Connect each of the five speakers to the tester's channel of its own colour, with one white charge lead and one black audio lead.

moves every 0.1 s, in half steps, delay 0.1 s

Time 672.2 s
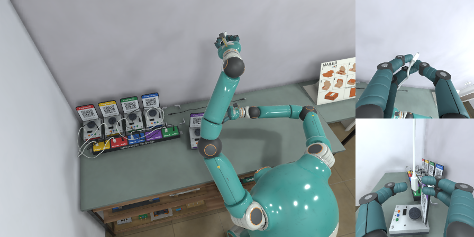C553 R549784473400497496496495600026t500478629i512520630m488521631e681781468 L549658472502520598589455507000t500506645i512489648m488501644e529703370

Rt500501500m500499500
R503502499497500501500t500503500i500497500m500497500
Rt500505500i500495500m500495500
R500500500500500500500i500495500m500495500
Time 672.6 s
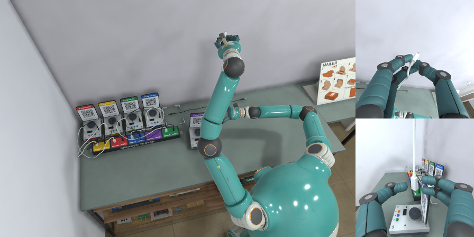C553 R549784473400497496496496600024t500479629i512520631m488520631e681781468 L549658472502520598589455507000t500506645i512489648m488501644e529703370

Rt500504500i500495500m500495500
Ri500495500m500495500
Rt500503500i500495500m500495500
Rt500503500i500495500m500495500
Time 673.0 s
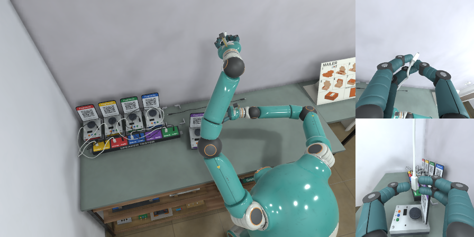C553 R549784473400497496496496600014t500483629i512514631m488515631e681781468 L549658472502520598589455507000t500506645i512489648m488501644e529703370

Rt500504500i500495500m500495500
Rt500499500i500497500m500495500
Rt500501499i500499499m500499499
Rt500503497i500498498m500499498
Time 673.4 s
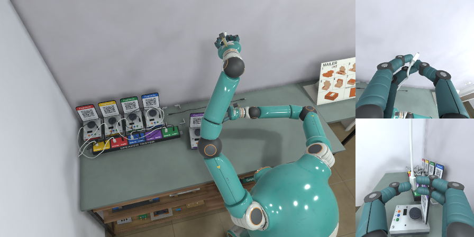C553 R549784473400497496496496600008t500485631i512510631m488510631e681781468 L549658472502520598589455507000t500506645i512489648m488501644e529703370

Rt500506496i500497498m500498498
R500498500i500497498
R500484500t500506497i500496499m500496499
R500468500
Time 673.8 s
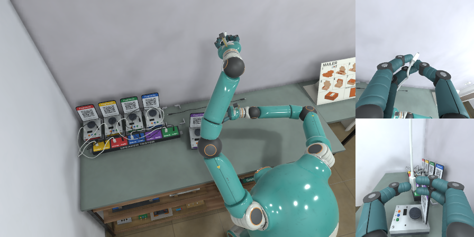C553 R549784473400497496496496600008t500485629i512510630m488510630e681781468 L549658472502520598589455507000t500506645i512489648m488501644e529703370

R500472500t500506497
hold
hold
hold
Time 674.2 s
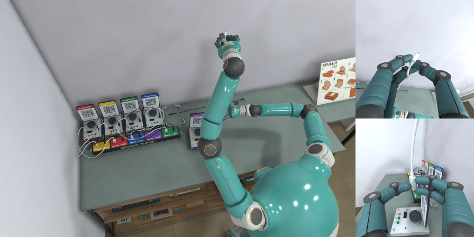C553 R549779473400497496496496600007t500485630i512509631m488509630e681778469 L549658472502520598589455507000t500506645i512489648m488501644e529703370

R497500497500506500500 L500518500
R500498496500512500500 L500536500
R501500498500518500500 L497554501
R500498500502522501500e482604462 L500560500
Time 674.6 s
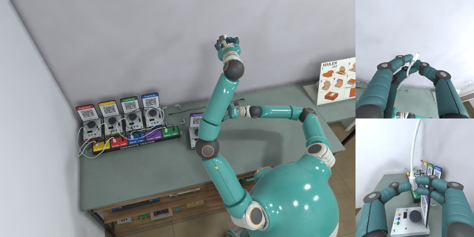C553 R549779473400497502502496600007t500485630i512509631m488509630e681793465 L549663472502520598589455507000t500506645i512489648m488501644e523707369

R502498501499524502500 L500566500
R500496500499524502500 L500566500500502500500
R500498500500522500500e460582450 L500566500
R500498500500522500500 L500564500
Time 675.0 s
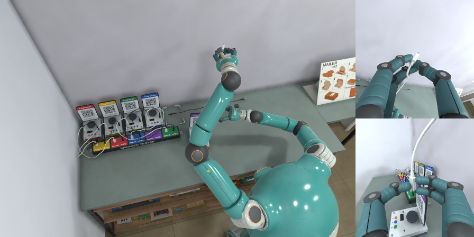C553 R549779473402497519519496598007t500485630i512509631m488509630e674812455 L549678472503520598589455507000t500506645i512489648m488501644e514715367

R499500497502518501500e459560454 L500552500
R501500498501514503500 L500536500
R500500500 L500518500
R500498500500502500500e492506492
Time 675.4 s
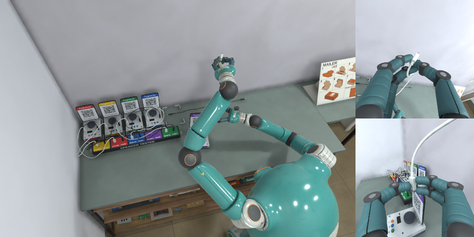C553 R549779473405496531531496595007t500485630i512509631m488509630e668821448 L549688472503520598589455507000t500506645i512489648m488501644e510719366

hold
L500502500
hold
Rt500507496m500498499
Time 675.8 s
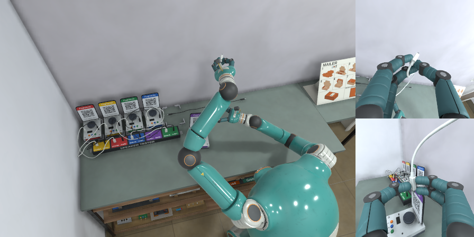C553 R549779473405496531531496595007t500485630i512509631m488509630e667821447 L549688472503520598589455507000t500506645i512489648m488501644e510719366

hold
hold
B500503498
B500507494
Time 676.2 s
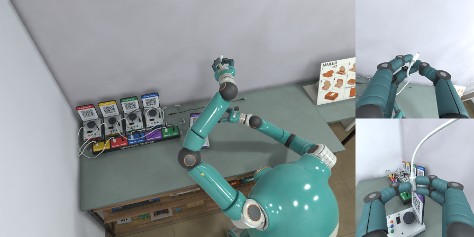C553 R549779473405496531531496595007t500485630i512509631m488510631e667821447 L549688472503520598589455507000t500506645i512489648m488501644e510719366

B501512489
B501516485
B501521482
B501525479
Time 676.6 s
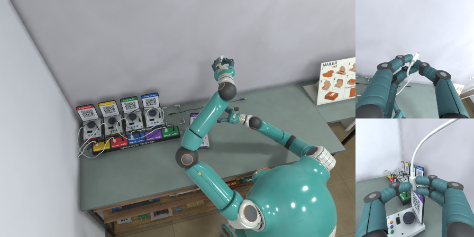C553 R549779473406496534534496594007t500485630i512509631m488510631e666821444 L549688471506520598589455504000t500506645i512489648m488501644e507719367

B502528475
B502530472
L499500502 B502533470
B502535469
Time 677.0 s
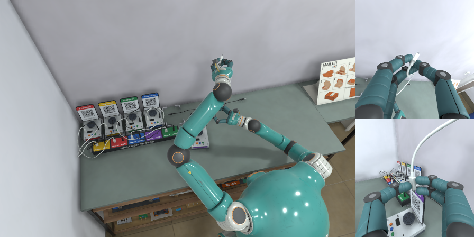C553 R548779471409496541541495591007t500485630i512509631m488510631e663821434 L548688470513520597589455498000t500506645i512489648m488501644e499719370

B503536468
B503536467
B503536467
B502536468
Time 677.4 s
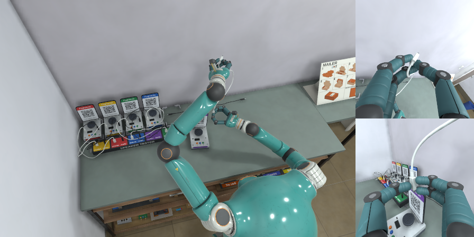C553 R547779470414496551551495586007t500485630i512509631m488510631e657821419 L547688469524520595588455488000t500506645i512489648m488501644e486719375

B502534470
B502532471
B502530473
B502527476
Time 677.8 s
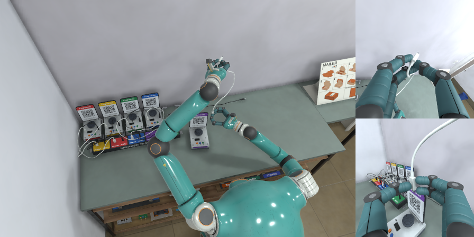C553 R547779469419496558558495581007t500485630i512509631m488510631e651821408 L546688468532520592587455480000t500506645i512489648m488501644e477719380

B501523480
B501519483
B501514487
B501510491
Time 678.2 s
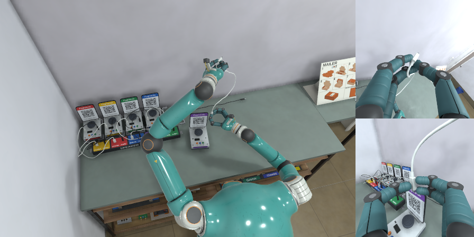C553 R546779469422496563563495578007t500485630i512509631m488510631e647821403 L545688468537520590585455475000t500506645i512489648m488501644e472719383

B500505495
hold
Rt500507495i500497499
hold
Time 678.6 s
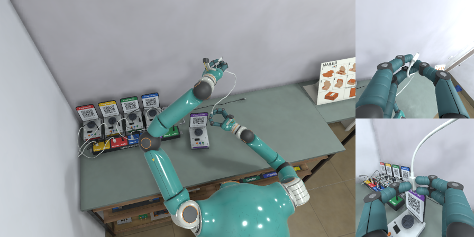C553 R546779469423497564564495576007t500485630i512509631m488510631e646821401 L545688468539520590585455473000t500506645i512489648m488501644e471719384

hold
hold
hold
hold
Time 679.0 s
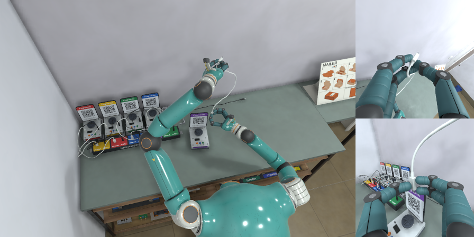C553 R546779469423496564564496577007t500485630i512509631m488510631e646821401 L545688468539520590585455473000t500506645i512489648m488501644e471719384

hold
R498484498 L484522500
R494468496500500498500 L466544499
R488462492502498492500 L448564499498500506500
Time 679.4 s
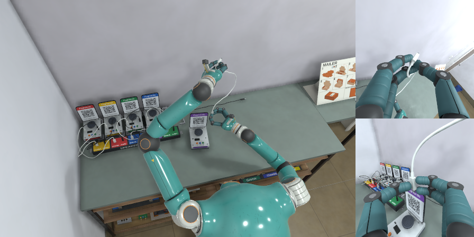C553 R546776468423497564564495577007t500485630i512509631m488510631e645820403 L542693468539521590585455474000t500506645i512489648m488501644e466722383

R482466488504496484500 L440576498494500514500
R478474481507494480500 L438582498487498524500
R475480479509492478500 L438582498483498530500
R473488477507492478500 L438580498483498532500t500486492i500517492m500506497
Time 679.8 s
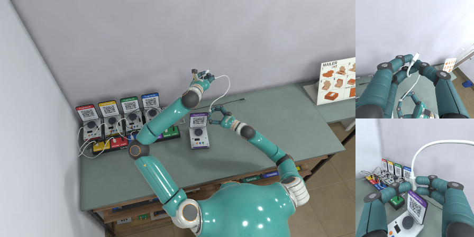C553 R541770465421505561559483579007t500485630i512509631m488510631e645811411 L528711467534533588592467478000t500506645i512489648m488501644e456728378

R473494477507492478500 L438580498483500534500t500487493i500516493m500505498
R471498477507492480500 L438582500481500534500
R471502477507490480500 L438582500479502531500
R471504475507490480500 L438582498479502531500
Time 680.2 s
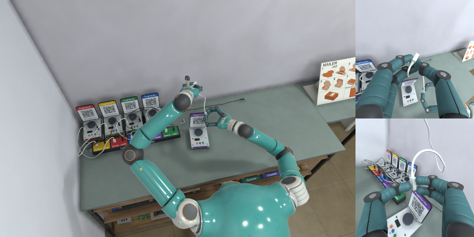C553 R535769460419513557552472581007t500485630i512509631m488510631e643805416 L516727467525550583597485480000t500506645i512489648m488501644e452731375

R471504477509490480500 L438580498479504531500
R471506477509490480500 L440582500479504529500
R473508477507490480500 L440582500479504529500e490506492
R473510477507488480500 L440582500477506529500
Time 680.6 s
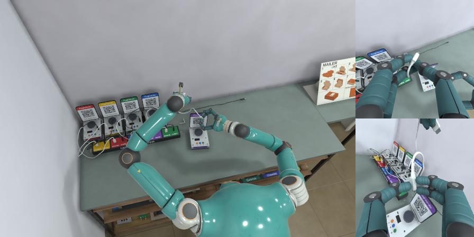C553 R529771455417522552541460582007t500485630i512510631m488510631e640798421 L503745467514566574597504478000t500506645i512489648m488501644e448734373

R473510477509488480500 L440580500477508527500
R473510479508488482500 L438584498475508527500
R471510477506488482500 L438582500475508527500
R473512477506488482500 L442582500475508525500
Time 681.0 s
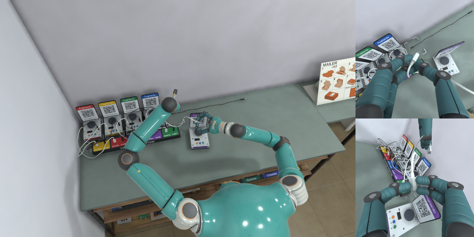C553 R522773449417532545525449582007t500485630i512510631m488510631e635791425 L487766466501582558592522468000t500506645i512489648m488501644e447738373

R473512479506486482500 L442582500475508525500
R473514477506486482500 L442584500475510523500
R473514477508486482500 L442584500473510523500
R473514479508486484500 L440584500473510523500
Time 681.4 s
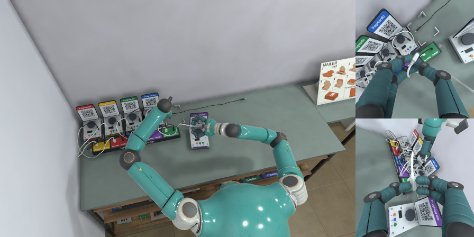C553 R516776445418540540511443581007t500485630i512510631m488510631e632786427 L475783466490589544586530458000t500506645i512489648m488501644e447741375

R475514479506486484500 L442584500473512521500t500486493i500517493m500506497
R475514479506484484500 L442586500471512519500t500487493i500516493m500505497
R473514479506484484500 L444586501471512519500
R473516479506484484500 L446586501474510517500
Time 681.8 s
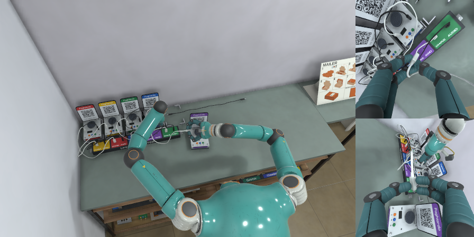C553 R510780440419548533495438578007t500485630i512510631m488510631e626782429 L462802466479594525576532444000t500506645i512489648m488501644e450748380

R475516479506484484500 L450584499478510513500m500505498
R477514479504490490500t500507494m500498500 L462572499486506508500
R478514481502496496500 L476552499
R488508490 L488528500
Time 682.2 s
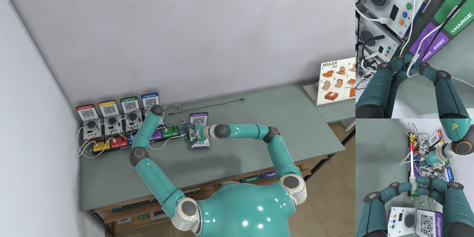C553 R505783435421554528482436575007t500486630i512510631m488510631e620778430 L452819465473595513571529435000t500506645i512489648m488501644e454756385

hold
R500500500
hold
hold
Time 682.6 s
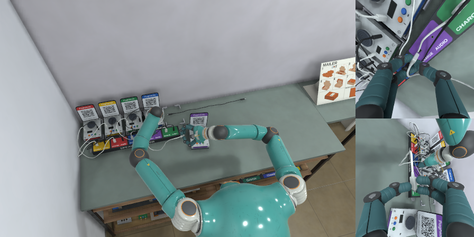C553 R504784435421554528482436575008t500486629i512511631m488511632e619778430 L451821465472595514571530436000t500506645i512489648m488501644e454757385

hold
Rt500506496m500496498
hold
hold
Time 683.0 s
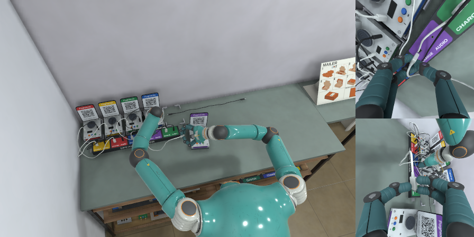C553 R504784435421554528482436575008t500486629i512511632m488511632e619778430 L451821465472595514571530436000t500506645i512489648m488501644e454757385

hold
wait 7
Rm500495497
hold
hold
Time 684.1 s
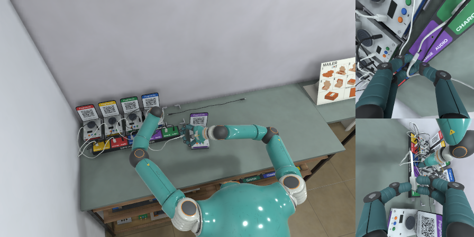C553 R504784435421554528482436575008t500486629i512511632m488511632e619778430 L451821465472595514571530436000t500506645i512489648m488501644e454757385

hold
L504492494494506510500
L506486488488512518500
L506500492490508514500
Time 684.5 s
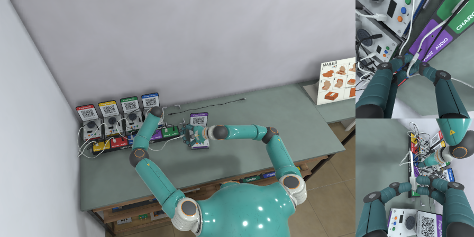C553 R504784435421554528482436575008t500486629i512511632m488511631e619778430 L452820465470595513569531434000t500506645i512489648m488501644e454757385

L504522498
L500534500
Rt500506497i500495497 L498530500
L500522500
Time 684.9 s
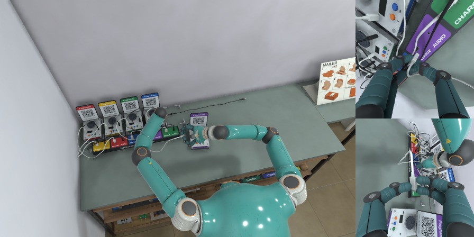C553 R504784435421554528482436575008t500486629i512511632m488511631e619778430 L452823464465593509564531430000t500506645i512489648m488501644e456758387

L502512500500502500500
L500504504
L498500508
L498500514
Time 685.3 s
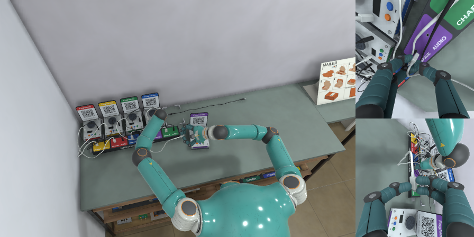C553 R504784435421554528482436575007t500486630i512510631m488510631e619778430 L452827464465593510564531430000t500506645i512489648m488501644e457760387

L495498520
L496498514
hold
L502498494
